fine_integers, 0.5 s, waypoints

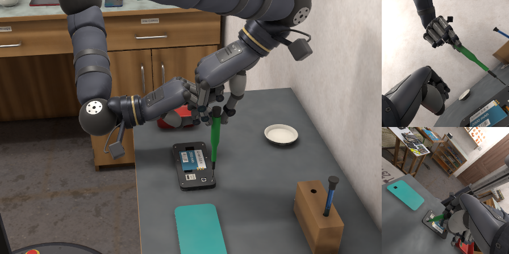R 502 -144 1025, -5 5 -100, -95 -32 3, 2, tips 16 36 125, 16 62 125, 7 45 63, -10 43 56, -21 40 52. L 490 -36 961, 83 26 -49, -51 2 -86, 0, tips 21 -44 81, 17 -48 124, 6 -44 74, -10 -40 66, -23 -38 60. Base. Camera 509 -868 1489, -6 83 -56, 100 7 -1
50220,-14368,102469,-25355,18301,1092,221,1562,3592,12452,1573,6157,12468,670,4469,6310,-977,4307,5640,-2085,3978,5198,49012,-3574,96116,-16188,14232,-6582,0,2113,-4398,8062,1718,-4793,12443,605,-4372,7411,-1019,-4040,6640,-2263,-3835,6012,0,0,0

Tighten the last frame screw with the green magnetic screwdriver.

50307,-14359,102135,-25351,18288,1082,0,1643,4511,12120,1727,5245,12206,666,4477,6313,-999,4241,5570,-2033,3973,5239,49002,-3599,96122,-16183,14231,-6582,0,2108,-4390,8055,1682,-4777,12503,593,-4388,7480,-993,-4032,6613,-2261,-3835,6003,22,-8,-2
